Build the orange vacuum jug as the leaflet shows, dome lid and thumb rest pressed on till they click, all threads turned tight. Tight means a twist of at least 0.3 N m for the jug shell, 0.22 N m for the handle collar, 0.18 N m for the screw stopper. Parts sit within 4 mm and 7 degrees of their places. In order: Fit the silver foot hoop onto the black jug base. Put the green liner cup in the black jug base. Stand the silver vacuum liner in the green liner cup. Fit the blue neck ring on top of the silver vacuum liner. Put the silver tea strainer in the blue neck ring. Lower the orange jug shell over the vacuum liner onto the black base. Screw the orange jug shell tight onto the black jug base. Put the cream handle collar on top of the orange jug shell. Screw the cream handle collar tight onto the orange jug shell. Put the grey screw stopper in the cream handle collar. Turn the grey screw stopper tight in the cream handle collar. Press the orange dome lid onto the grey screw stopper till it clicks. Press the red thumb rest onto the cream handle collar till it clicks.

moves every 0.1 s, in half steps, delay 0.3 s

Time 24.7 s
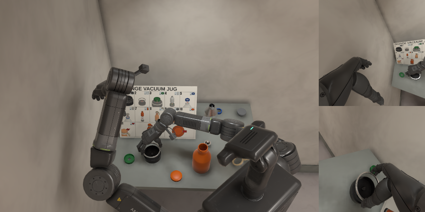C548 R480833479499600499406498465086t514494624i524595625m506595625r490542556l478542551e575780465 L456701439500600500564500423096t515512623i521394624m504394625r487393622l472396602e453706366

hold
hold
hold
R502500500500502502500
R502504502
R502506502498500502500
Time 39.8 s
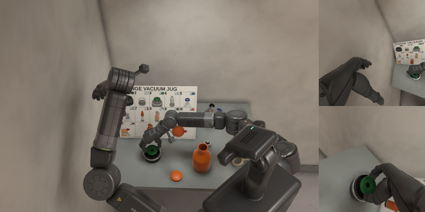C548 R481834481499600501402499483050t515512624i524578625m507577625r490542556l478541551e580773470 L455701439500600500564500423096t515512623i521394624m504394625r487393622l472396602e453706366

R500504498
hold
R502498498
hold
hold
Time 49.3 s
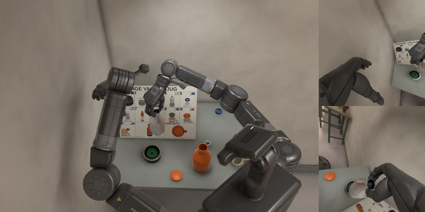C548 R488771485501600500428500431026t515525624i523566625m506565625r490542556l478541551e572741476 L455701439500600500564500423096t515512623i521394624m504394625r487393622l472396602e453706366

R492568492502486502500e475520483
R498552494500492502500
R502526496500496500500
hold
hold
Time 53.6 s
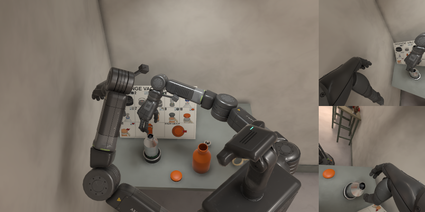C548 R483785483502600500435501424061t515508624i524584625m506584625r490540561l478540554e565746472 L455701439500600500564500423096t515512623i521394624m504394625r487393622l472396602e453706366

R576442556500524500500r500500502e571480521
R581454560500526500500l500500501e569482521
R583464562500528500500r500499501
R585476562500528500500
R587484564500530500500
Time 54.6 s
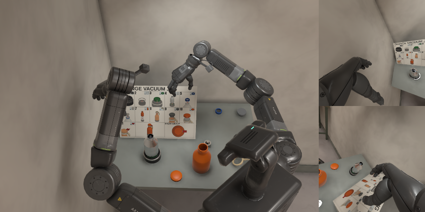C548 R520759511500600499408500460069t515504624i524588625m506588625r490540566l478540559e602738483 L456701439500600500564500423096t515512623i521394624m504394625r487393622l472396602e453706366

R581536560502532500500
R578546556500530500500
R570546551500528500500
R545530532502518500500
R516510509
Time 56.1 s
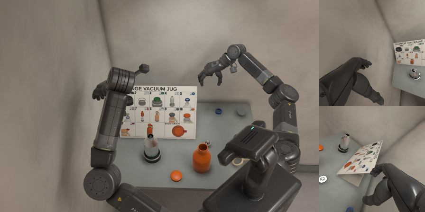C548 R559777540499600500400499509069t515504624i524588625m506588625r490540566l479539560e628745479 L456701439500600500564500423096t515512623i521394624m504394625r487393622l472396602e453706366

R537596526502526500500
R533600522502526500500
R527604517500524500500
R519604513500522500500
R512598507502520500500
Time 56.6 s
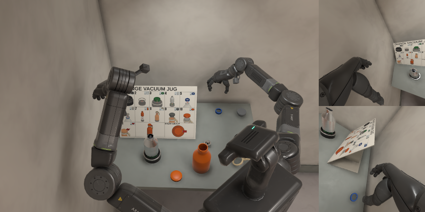C548 R573803551499600500407499536069t515504624i524588625m506588625r490540566l479539560e633752476 L456701439500600500564500423096t515512623i521394624m504394625r487393622l472396602e453706366

R508592502502518500500
R504576500502512500500
R502554498502508500500
R502528498
R500508498500502498500
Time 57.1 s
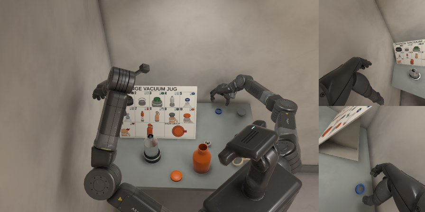C548 R578831555499600500416499554069t515504624i524588625m506588625r490540566l479539560e630763475 L456701440500600500564500423096t515512623i521394624m504394625r487393622l472396602e453706366

R500496498
hold
R500500496t500503500i500497500m500497500
R500518494t500505500i500495500m500495500
R500534494t500505500i500495500
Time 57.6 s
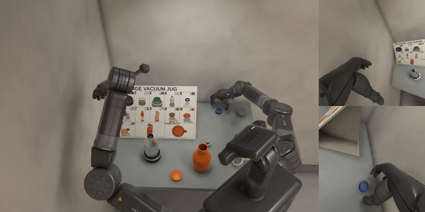C548 R579839555499600500418499557069t515504624i524588625m506588625r490540566l479539560e627767474 L456701439500600500564500423096t515512623i521394624m504394625r487393622l472396602e453706366

R498538494t500505500i500495500m500495500
R500532496t500505500i500495500m500495500
R500518496t500505500i500495500m500495500
Rt500504500i500495500m500495500
Rt500504500i500495500m500495500
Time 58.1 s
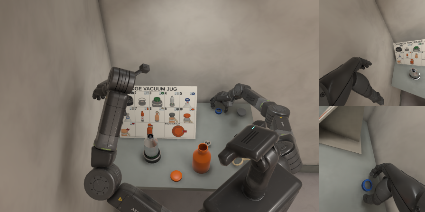C548 R579844554499600500418499557060t515509624i524584625m506584625r490540566l479539560e624770474 L456701439500600500564500423096t515512623i521394624m504394625r487393622l472396602e453706366

Rt500504500i500495500m500495500
Rt500504500i500495500m500495500
Rt500504500i500495500m500495500
Rt500504500i500495500m500495500
Rt500504500i500495500m500495500
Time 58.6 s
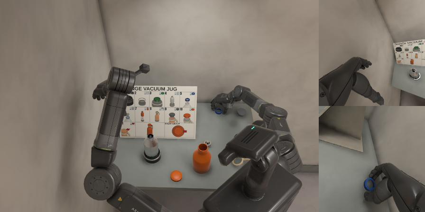C548 R579848554500600500418499557044t515516624i524575625m506575625r490540566l479539560e622772473 L456701439500600500564500423096t515512623i521394624m504394625r487393622l472396602e453706366

Rt500504500i500495500m500495500
Rt500501500i500499500m500499500
Rt500506499i499498499m500498499r500500499l500500499
Rt501511498i499497499m500497498r500500497l500500497
Rt501513498i499495499m500495498l501500497
Rr500500497
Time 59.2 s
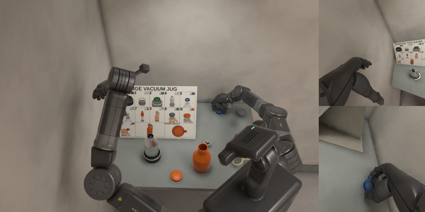C548 R579847554500600500418499557034t515519625i524568626m506569626r490540566l479539560e622772473 L456701439500600500564500423096t515512623i521394624m504394625r487393622l472396602e453706366

R498492498i500493499m500494498r500500497l501501497
R498466498e518478505
R500432496500498500500r500500497e540460506
R500406494500492500500r500500497l500500498e546450504
R494392492500486500500
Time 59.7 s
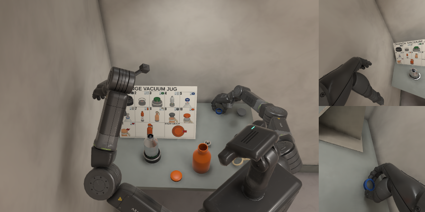C548 R579847554500600500418499557033t515521624i524569626m506569625r490540563l479539557e622772473 L456701439500600500564500423096t515512623i521394624m504394625r487393622l472396602e453706366

R488386489500484502500t500512497r500501497l500500498
R485386487500484500500
R481386483500482500500
R475390479500480500500t501512498r500501499l500501499
R469390475500480500500
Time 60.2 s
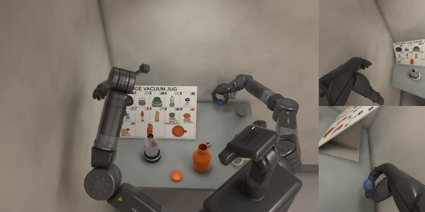C548 R578824553499600501414499550032t515521624i524568626m506569625r490540558l479540553e632760475 L456701439500600500564500423096t515512623i521394624m504394625r487393622l472396602e453706366

R463396470500478500500
R458398464500478500500t502512498r499501499l500501499e487466511
R452402460498476500500e481464511
R444406455498476500500
R438414451500476500500
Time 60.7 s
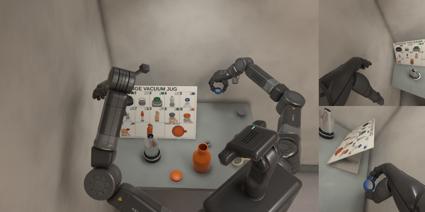C548 R572798549499600501407499536032t515521624i524568626m506569625r490542557l478541551e634751476 L456701439500600500564500423096t515512623i521394624m504394625r487393622l472396602e453706366

R434422447500476500500
R430428445500474500500
R425436440500474500500
R423444438500474500500
R417452434498474500500
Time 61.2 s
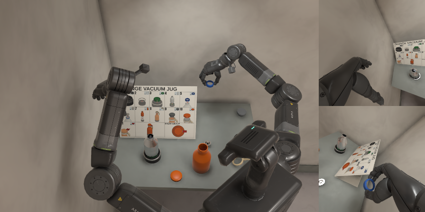C548 R556773537499600501401499513032t515521624i524568626m506568625r490542556l478542551e628743479 L456701439500600500564500423096t515512623i521394624m504394625r487393622l472396602e453706366

R417460432500474500500e442484509
R413470430500474500500e442486505
R413478430500476500500e436486505
R411488430498476500500e432494501
R411496430500476502500e432498499
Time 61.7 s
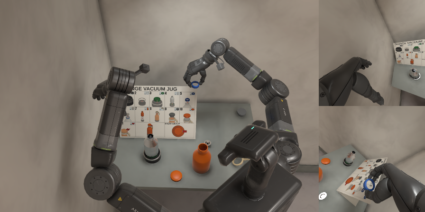C548 R535759521500600500401500489032t515521624i524568626m506568625r490542556l478542551e614739482 L456701439500600500564500423096t515512623i521394624m504394625r487393622l472396602e453706366

R413510430500476502500e430504497
R413516430500476500500e428508491
R417530434500478500500e428512489
R419540434500478500500e429518485
R425554438500478500500e433520483
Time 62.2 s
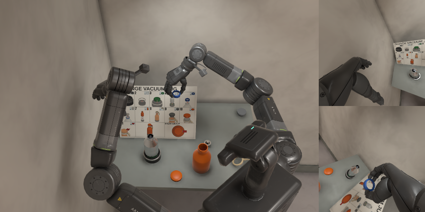C548 R511758503499600500406499467032t515521624i524568626m506568625r490542556l478542551e597737482 L456701439500600500564500423096t515512623i521394624m504394625r487393622l472396602e453706366

R431564443500480502500
R440578451500482502500
R450584460500482502500
R463590470502484500500
R477588479502486500500
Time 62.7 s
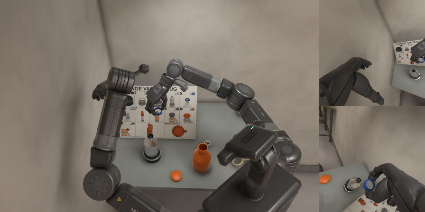C548 R492768489500600500414500450032t515521624i524568626m506568625r490542556l478542551e579742479 L455701439500600500564500423096t515512623i521394624m504394625r487393622l472396602e453706366

R489574487500490500500i498493498m500495499r500501500
R496556494500492502500
R502530496
hold
hold
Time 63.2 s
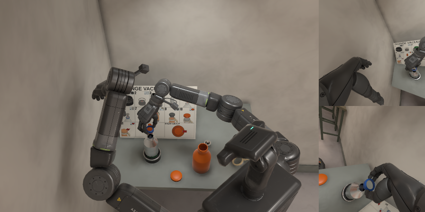C548 R480793480500600500422500437032t515521624i524568626m506568625r490542556l478542551e570753473 L455701439500600500564500423096t515512623i521394624m504394625r487393622l472396602e453706366

hold
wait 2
R502498500
R504498500
hold
hold
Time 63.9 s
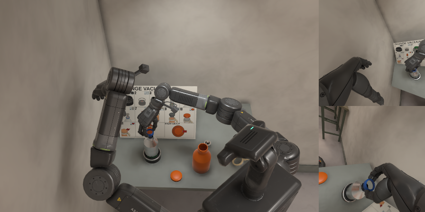C548 R480797480499600500423499436033t516521624i523568625m506568625r490543556l478542551e569755473 L455701439500600500564500423096t515512623i521394624m504394625r487393622l472396602e453706366

hold
R502500498
R502504498500500498500
R500508500
R500510498
R500510498
R502510498
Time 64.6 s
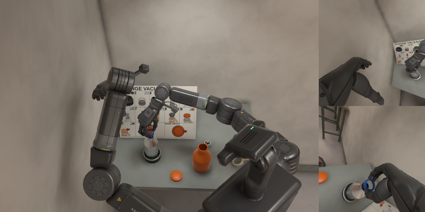C548 R481798480500600500423500436033t516521624i523568625m506568625r490543556l478542551e569756473 L455701439500600500564500423096t515512623i521394624m504394625r487393622l472396602e453706366

R502510498498500498500
R502508498
R500508498
R502510498
R502510498
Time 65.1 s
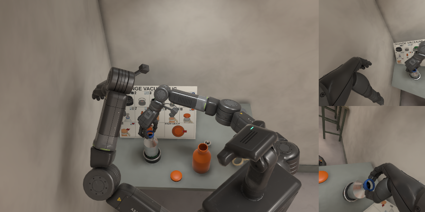C548 R481801480501600499423500436033t516521624i523568625m506568625r490543556l478542551e568757472 L456701439500600500564500423096t515512623i521394624m504394625r487393622l472396602e453706366

R502508500
R502508500
R502508498
hold
R502500498
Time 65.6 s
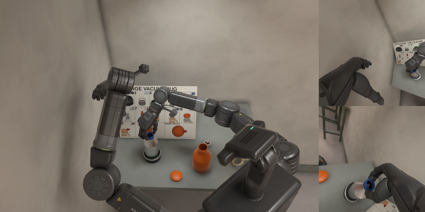C548 R480804480501600499424500436033t516521624i523568625m506568625r490543556l478542551e568758471 L455701439500600500564500423096t515512623i521394624m504394625r487393622l472396602e453706366

hold
hold
Rt500506499i500497499m500498499
R502498498500502500500t500501500i500500501m500499500e502494502
R502498498500504500500t500499500i500501500m500501500
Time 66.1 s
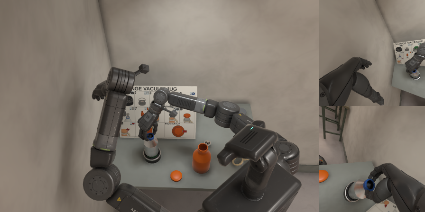C548 R480805480501600499423500436033t516521624i523568625m506568625r490543556l478542551e568759471 L455701439500600500564500423096t515512623i521394624m504394625r487393622l472396602e453706366

R502492498t500498500i500502500m500502500
R502468498t500498500m500503500
R510444500502496500500t500497500i500503500m500503500
R544448508t500493500i500510500m500510500r500498503l500499503
R581470514t500495500r500497504
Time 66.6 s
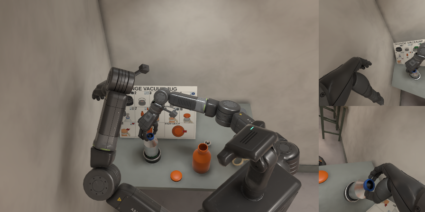C548 R480804480501600499422500437037t515519624i524570626m506570626r490543556l478542551e568758472 L455701439500600500564500423096t515512623i521394624m504394625r487393622l472396602e453706366

R605488521t500497500r500498506l501498506
R609498521l501499503e605510525
R609506521e603506519
R607512519r500500502l500500502e602508511
R605518517r500500502e600510503
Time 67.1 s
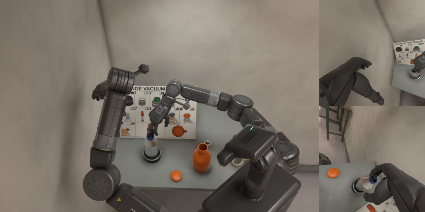C548 R497796484501600500423501436052t515513624i524580626m506580626r490540561l478540555e583756478 L456701439500600500564500423096t515512623i521394624m504394625r487393622l472396602e453706366

R601522517r500500502e592510496
R599530519500500500500r500500502l500500502e586508492
R597536518r500500502e583506488
R593544516e577506484
R587552514l501500501e569506481
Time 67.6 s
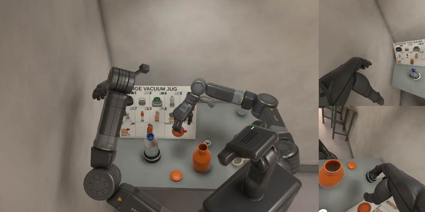C548 R525801489501600500423501436053t515513624i524580626m506581626r490540564l478540558e610759480 L456701439500600500564500423096t515512623i521394624m504394625r487393622l472396602e453706366

R579564514500500500500
R570576511
R552580508
R536578504
R520568501
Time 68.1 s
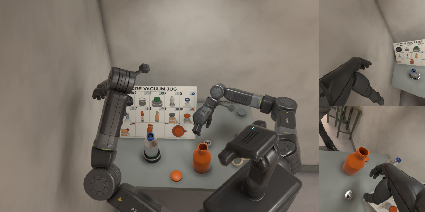C548 R548815494500600500423500436053t515513624i524580626m506581626r490540566l479539560e630760475 L456701439500600500564500423096t515512623i521394624m504394625r487393622l472396602e453706366

R508552498
R502528498
hold
hold
hold
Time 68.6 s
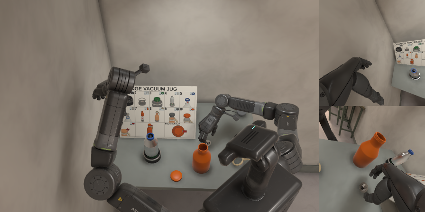C548 R555832495500600500423500436053t515513624i524580626m506581626r490540566l479539560e633766472 L456701439500600500564500423096t515512623i521394624m504394625r487393622l472396602e453706366

hold
hold
R498496498
hold
R498498496
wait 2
R498516498t500503500i500497500m500497500
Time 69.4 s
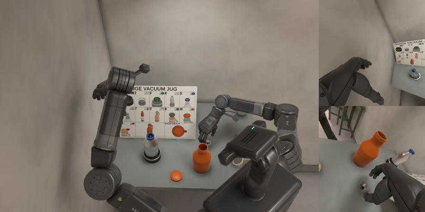C548 R555834495500600500423500436053t515513624i524580626m506581626r490540566l479539560e633767472 L456701439500600500564500423096t515512623i521394624m504394625r487393622l472396602e453706366

R498534498t500504500i500498500m500498500
R498540498t500508499i500496499m500496499r500500498l500500498
R498532498t500501500i500499500m500499500r500499500l500499500
R500516498
Rr500500501l500500501e498496502
Rt500499500
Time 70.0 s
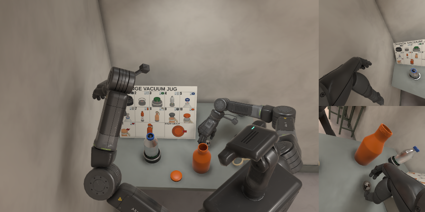C548 R555841495500600500423500436044t515518624i524577625m506578625r490540565l479539559e631770472 L456701439500600500564500423096t515512623i521394624m504394625r487393622l472396602e453706366

hold
R500498496t500503500i500497500m500497500
Rt500505500i500495500m500495500
Ri500495500m500495500
Rt500504500i500494500m500495500
Rt500504500i500494500m500495500
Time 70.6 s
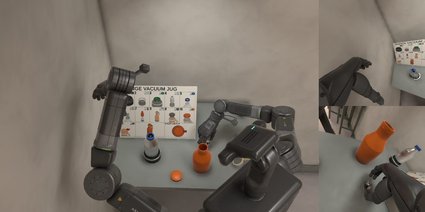C548 R555842495500600500423500436046t515517624i524577626m506577626r490540566l478539560e631770472 L456701439500600500564500423096t515512623i521394624m504394625r487393622l472396602e453706366

Rt500504500i500494500m500495500
Rt500504500i500494500m500495500
Rt500504500i500494500m500495500
Rt500504500i500494500m500495500
Rt500505500i500494500m500494500
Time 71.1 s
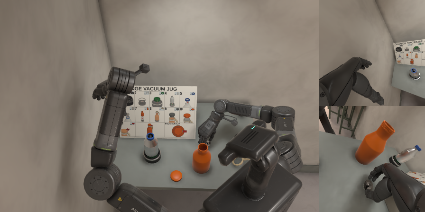C548 R555842495500600500423500436030t515523624i524568626m506569626r490540566l478539560e631770472 L456701439500600500564500423096t515512623i521394624m504394625r487393622l472396602e453706366

Rt500505500i500494500m500494500
Rt499500500i500494500m500499500
Ri500494500
Rt500506499i499497499m500496498
Rt501511498i499496498m500494498r500500498l500500499
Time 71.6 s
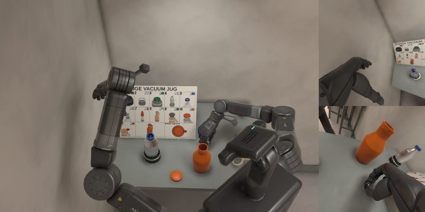C548 R555842495500600500423500436019t515527625i524559626m506563626r490540566l478539560e631770472 L456701439500600500564500423096t515512623i521394624m504394625r487393622l472396602e453706366

Rt502515496i498495497m500493497r500500497l501500497
hold
Rr500500497
Rt501515496m500492497r500500497l501501498
Rt501516496l501500498
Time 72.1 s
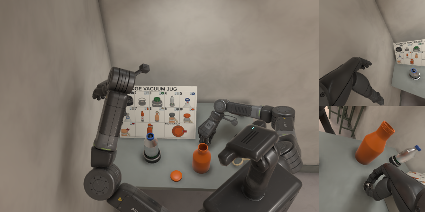C548 R555842495500600500423500436018t515526625i524557626m506562626r490540565l478539559e631770472 L456701439500600500564500423096t515512623i521394624m504394625r487393622l472396602e453706366

Rr500500497l500500498
R500494498i499493498l500500498
R496468496t502517496r500501497l500500498
R488438495l500501498
R460422492r500501498l500501498
R433422485
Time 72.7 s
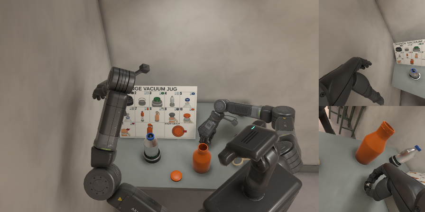C548 R555842495500600500423500436018t514527625i524558626m506562626r490540560l479540554e631770472 L456701439500600500564500423096t515512623i521394624m504394625r487393622l472396602e453706366

R413426480
R411434480r500501499l500501499
R405436478e431486521
R407438478
R407438478r499501499
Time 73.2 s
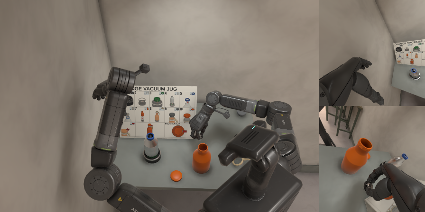C548 R540823492500600500423500436018t514527625i524558626m507563626r490541557l478541552e626766475 L456701439500600500564500423096t515512623i521394624m504394625r487393622l472396602e453706366

R407440478
R405442478
R401442477
R401446477
R403448478e402466490
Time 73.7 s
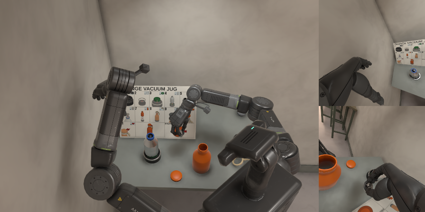C548 R518809488501600500423500436018t514527625i524558626m507563626r490542556l478542551e606762479 L456701439500600500564500423096t515512623i521394624m504394625r487393622l472396602e453706366

R407452478
R415460480
R431478483
R449490488
R472496493
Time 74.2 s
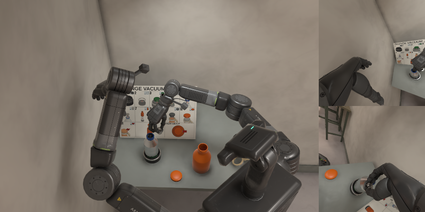C548 R489794482501600500423500436018t514527625i524558626m507563626r490542556l478542551e581755477 L455701439500600500564500423096t515512623i521394624m504394625r487393622l472396602e453706366

hold
hold
hold
hold
hold
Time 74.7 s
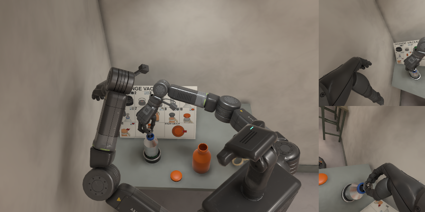C548 R480792480501600500423500436018t514527625i524558626m507563626r490542556l478542551e568752473 L455701439500600500564500423096t515512623i521394624m504394625r487393622l472396602e453706366

R502500498
R504500500
hold
hold
hold
R502500498
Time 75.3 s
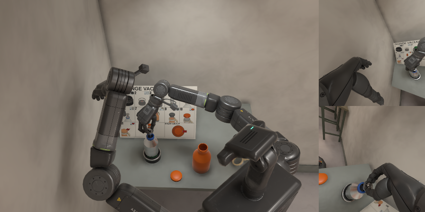C548 R480793480500600500423500436018t514527625i524558626m507563626r490542556l478542551e568752473 L455701439500600500564500423096t515512623i521394624m504394625r487393622l472396602e453706366

R500504496
R500508496
R500508496
R502508496
R502508496
R502508498
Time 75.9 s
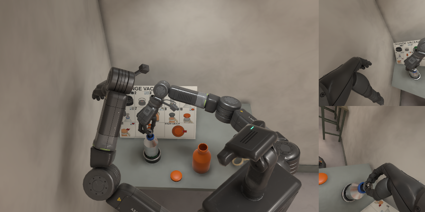C548 R480794480500600500423500436018t514527625i524558626m507563626r490542556l478542551e568753473 L455701439500600500564500423096t515512623i521394624m504394625r487393622l472396602e453706366

R502508498
R502508498
R502508498
R502508498
R502508498
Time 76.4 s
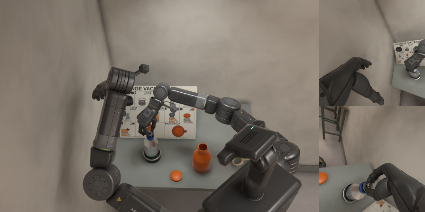C548 R480797480500600500423500436018t514527625i524558626m507563626r490542556l478542551e568754472 L455701439500600500564500423096t515512623i521394624m504394625r487393622l472396602e453706366

R502508498
R502508498
R502508498
R502508498
R502506498
